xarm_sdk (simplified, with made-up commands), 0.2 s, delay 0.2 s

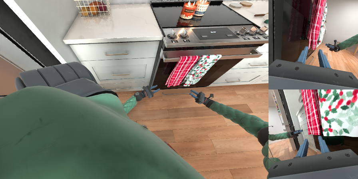R 799 -94 495, -17 96 21, 98 18 0, 35. L 603 182 526, 90 -42 11, -42 -91 0, 35. Camera 110 44 1269, 38 34 -86, 66 -75 0
right.set_servo_cartesian([799.2, -94.0, 494.8, -0.1, -78.0, -79.6])
right.set_gripper_position(270)
left.set_servo_cartesian([602.8, 182.4, 526.4, -0.8, -83.9, 156.1])
left.set_gripper_position(270)

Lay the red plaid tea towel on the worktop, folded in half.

right.set_servo_cartesian([799.7, -94.2, 476.7, 0.1, -78.0, -79.8])
left.set_servo_cartesian([602.6, 182.9, 508.5, -1.1, -83.9, 156.3])
